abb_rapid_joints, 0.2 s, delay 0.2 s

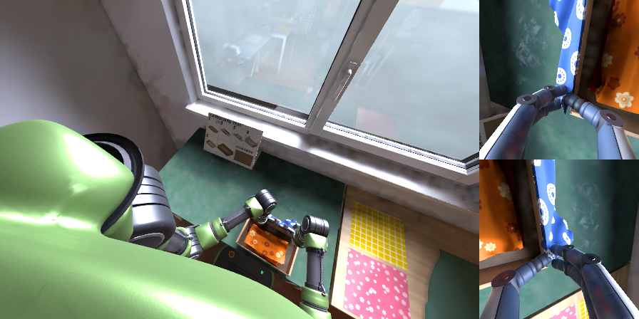R joints -12 -18 110 7 -107 14, 369 -151 131, 41 5 -91, 91 -4 41, 0, tips 0 -19 142, 12 -4 144, -12 -5 142. L joints -34 -9 102 11 -105 31, 377 24 131, 41 -9 -91, -91 4 -41, 0, tips 0 15 142, 12 4 144, -12 -1 141. Torso joints 775. Base. Camera 96 32 1010, 50 25 -83, 45 -89 0
T_ROB_R: MoveAbsJ [-12.1,-17.5,109.7,7.2,-106.8,13.7], vmax, fine, tool0;
T_ROB_R: g_MoveTo 0.0;
T_ROB_R: Set_thumb [0.0,-18.6,142.3];
T_ROB_R: Set_index [11.5,-4.3,144.3];
T_ROB_R: Set_middle [-11.5,-5.3,142.5];
T_ROB_L: MoveAbsJ [-33.7,-8.8,102.3,11.1,-105.1,31.0], vmax, fine, tool0;
T_ROB_L: g_MoveTo 0.0;
T_ROB_L: Set_thumb [0.0,14.6,141.7];
T_ROB_L: Set_index [11.5,4.1,143.9];
T_ROB_L: Set_middle [-11.5,-1.3,141.0];
Set_torso [775.4];
Set_base [0.0,0.0,0.0];

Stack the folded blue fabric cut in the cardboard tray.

T_ROB_R: MoveAbsJ [-13.4,-21.0,110.0,8.9,-107.6,15.2], vmax, fine, tool0;
T_ROB_R: Set_thumb [0.0,3.3,132.1];
T_ROB_R: Set_index [11.5,-22.8,133.0];
T_ROB_R: Set_middle [-11.5,-19.6,134.4];
T_ROB_L: MoveAbsJ [-36.3,-11.8,102.8,14.1,-105.8,33.8], vmax, fine, tool0;
T_ROB_L: Set_thumb [0.0,-5.3,131.8];
T_ROB_L: Set_index [11.5,22.2,132.8];
T_ROB_L: Set_middle [-11.5,5.7,137.5];
Set_base [0.1,0.0,0.0];
